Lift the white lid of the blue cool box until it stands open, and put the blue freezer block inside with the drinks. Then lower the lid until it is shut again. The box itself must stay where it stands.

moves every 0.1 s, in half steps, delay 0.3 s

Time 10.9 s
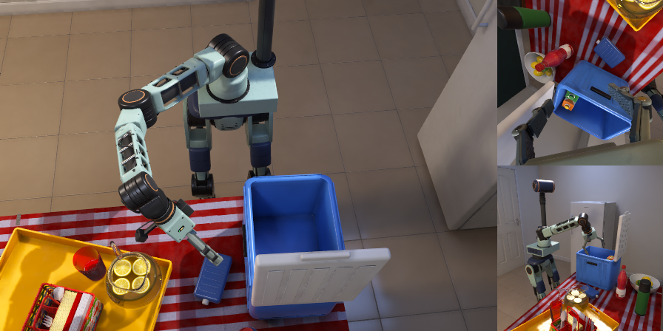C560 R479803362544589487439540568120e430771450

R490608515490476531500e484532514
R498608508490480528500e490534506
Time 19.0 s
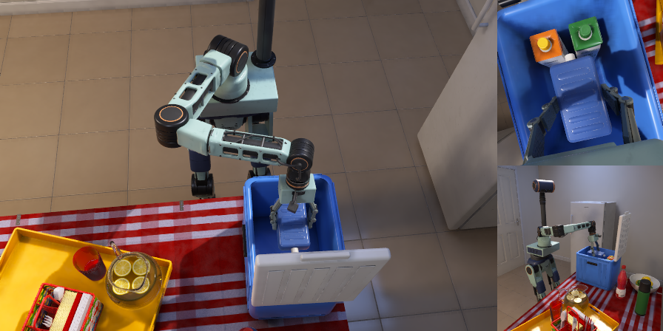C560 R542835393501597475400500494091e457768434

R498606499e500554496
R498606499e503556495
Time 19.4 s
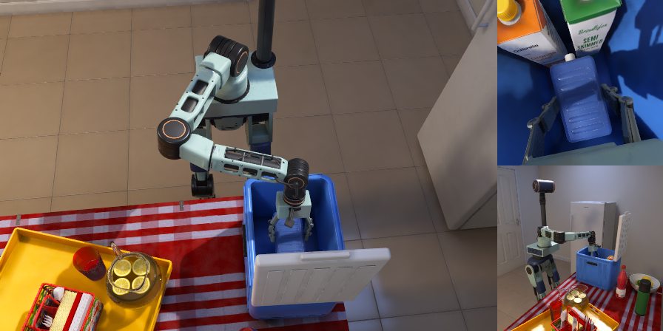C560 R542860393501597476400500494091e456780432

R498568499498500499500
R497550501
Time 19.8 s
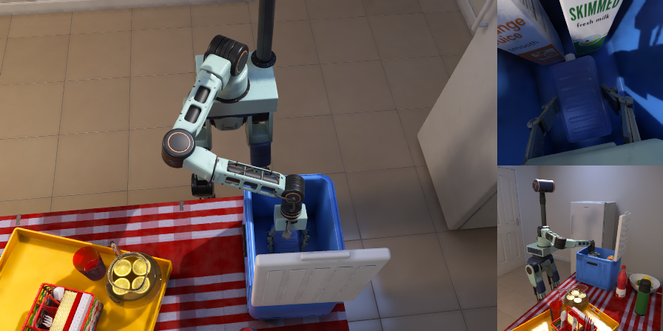C560 R542881393502597476400500494091e458792431

R500512500e502516501
R499502502e500504500
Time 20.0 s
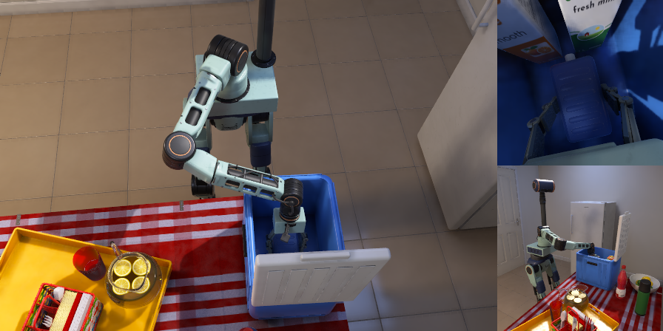C560 R542886393502597475400500494091e458795432

hold
hold
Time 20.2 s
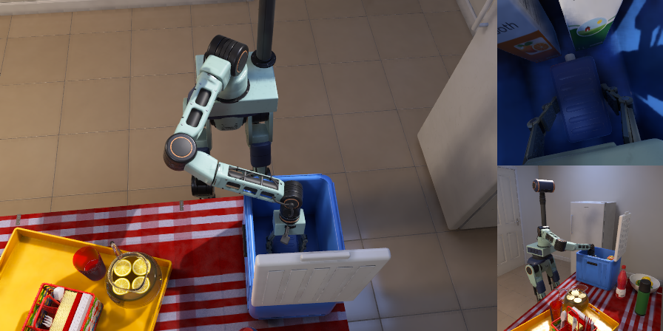C560 R542889393502597475400500494091e459797432

R500500500500500500520
hold
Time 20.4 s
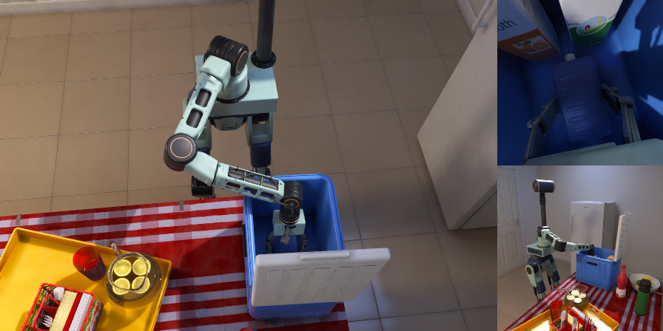C560 R542889393502597475400500494091e459798432

hold
hold
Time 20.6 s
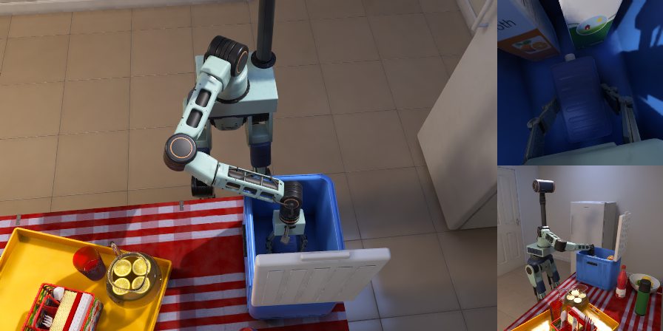C560 R542889393502597475400500494092e459798432

R498496499
R500472500
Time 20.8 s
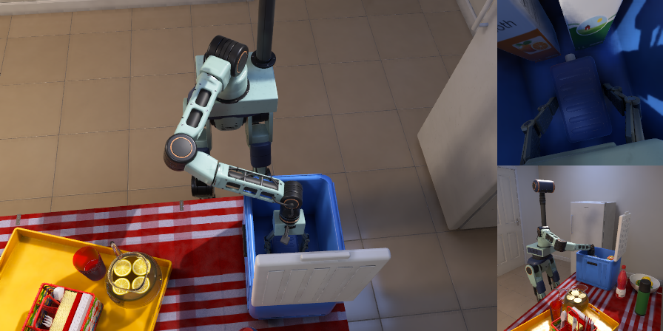C560 R542889393502597475400500494110e459798432

R500444500e494468499
R499418502e490460502
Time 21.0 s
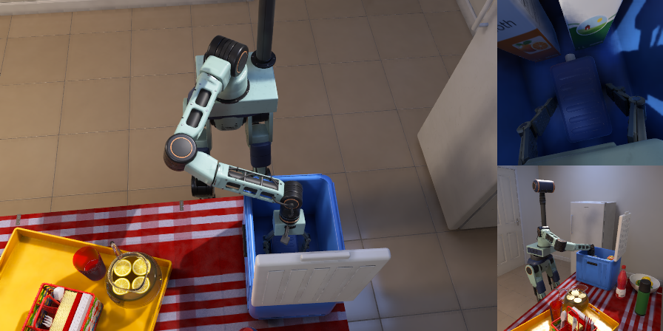C560 R542889393502597475400500494112e459798432

R499404502e493448501
R500396500
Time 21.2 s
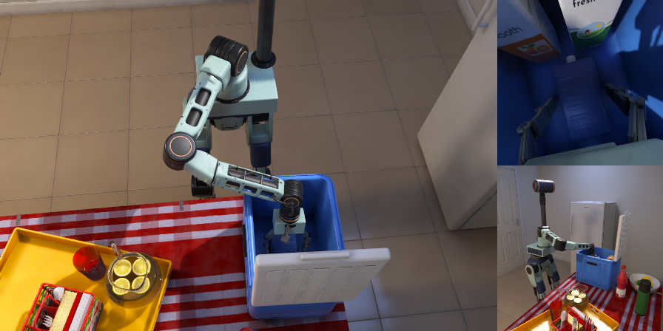C560 R542885393502597475400500494112e458796431

R502396501e494446503
R502390501e497446505
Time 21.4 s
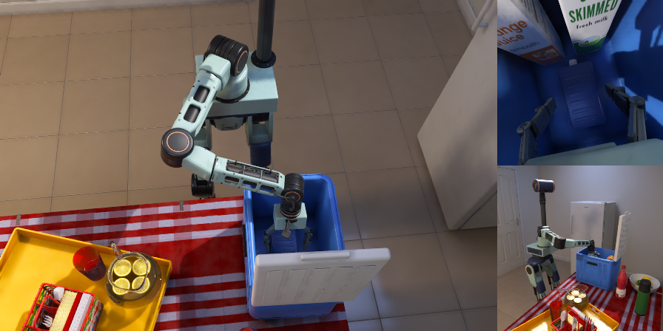C560 R542875393502597475400500494112e457792432

R502394501e499446506
R502394501503502499500e499452506
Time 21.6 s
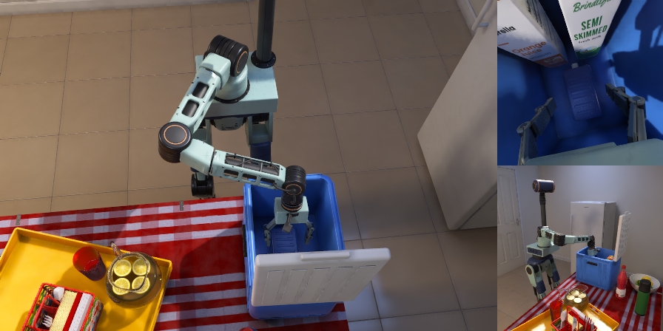C560 R542864393502597475400500494112e456785432

R500394500504504497500e498452508
R500396500505508491500e494454512
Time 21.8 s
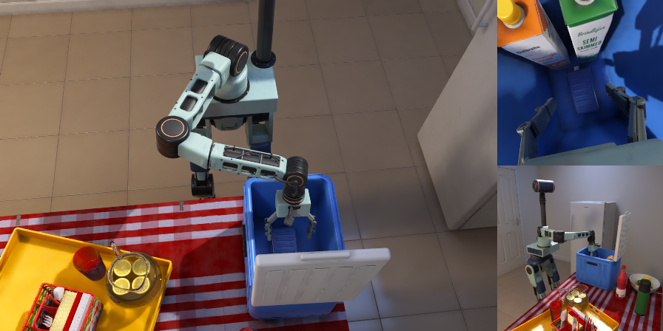C560 R542852393502597475400500494112e456779432

R500394500507514486500e491462513
R497396496509518482500e488468514
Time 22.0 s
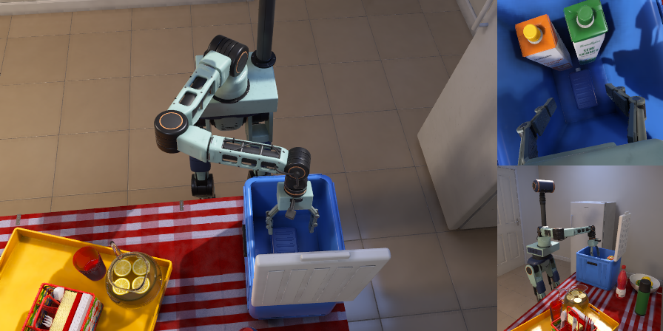C560 R542840393503597475400501495112e456774433

R491396491510520481474e483474516
R480396483511524474500e475482518
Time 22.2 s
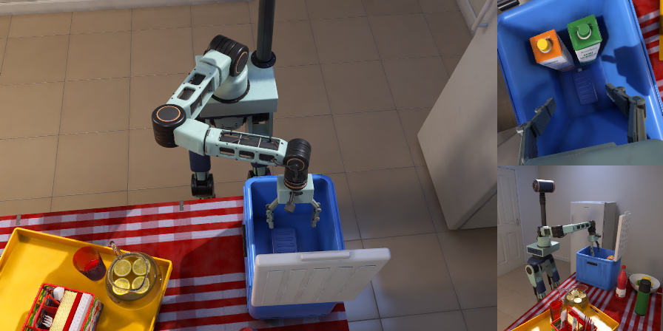C560 R542829393506597477400505498112e455768435

R470402475513528471500e470490518
R461410466517532468500e467498519
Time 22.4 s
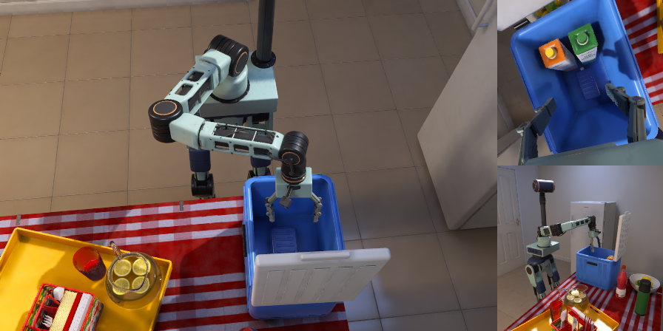C560 R542818392511597480401512505112e453765436

R457418462518534466500e468504517
R452422457517536464500e468506517
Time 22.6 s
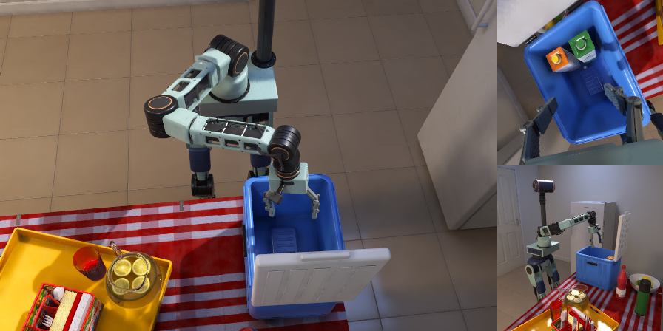C560 R539806390519597483404522516101e451763438

R452426457517536464500e474502516
R452424457517536464500e476504515
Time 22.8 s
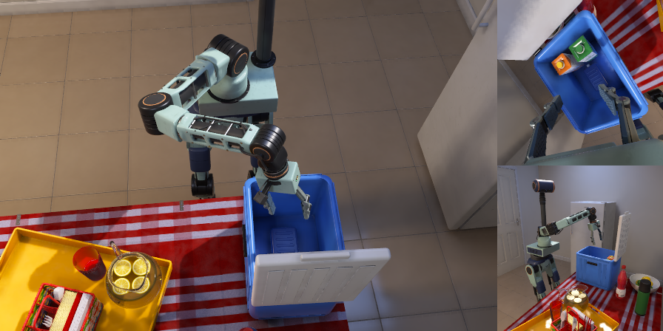C560 R535796386529595486410531529086e447762440

R451420456517536464500e483500511
R452422457516534465500e485500512
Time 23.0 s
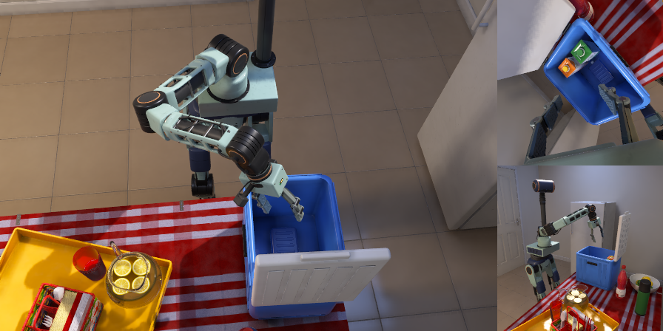C560 R530788382539591488419540543086e444763442

R453422455516536465500e487498511
R453424455516536465500e491494509
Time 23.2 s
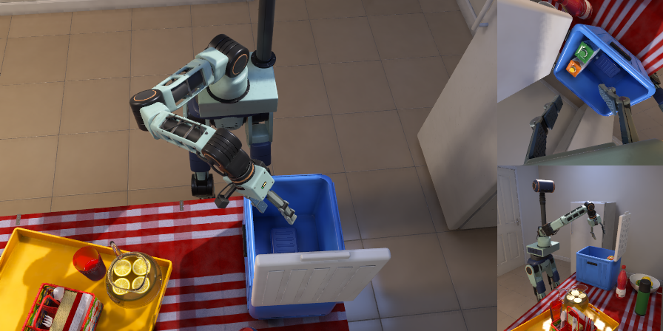C560 R524780377550586488432547556086e441763444

R452422457516536465500e494492508
R454422458516534465500e494488511
